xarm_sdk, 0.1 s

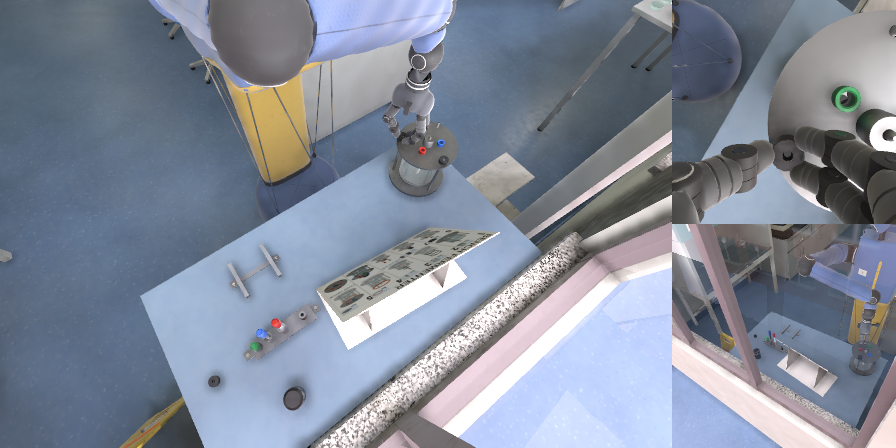R 540 155 196, 0 0 -100, 87 50 0, 13, tips 0 -19 176, 15 17 178, -15 16 177. Base. Camera 962 -373 922, -35 24 -90, 55 83 0
arm.set_servo_cartesian([539.9, 155.3, 195.6, 179.9, -0.2, 120.0])
arm.set_gripper_position(73)
arm.move_thumb(0.0, -18.9, 176.4)
arm.move_index(15.2, 17.4, 177.5)
arm.move_middle(-15.2, 16.0, 177.0)
base.move(0.0, 0.0, 0.0)

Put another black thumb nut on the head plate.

arm.set_servo_cartesian([540.0, 156.4, 195.6, 179.9, -0.3, 120.7])
arm.set_gripper_position(0)
arm.move_thumb(0.0, -6.3, 171.3)
arm.move_index(15.2, 6.5, 172.5)
arm.move_middle(-15.2, 10.0, 175.0)
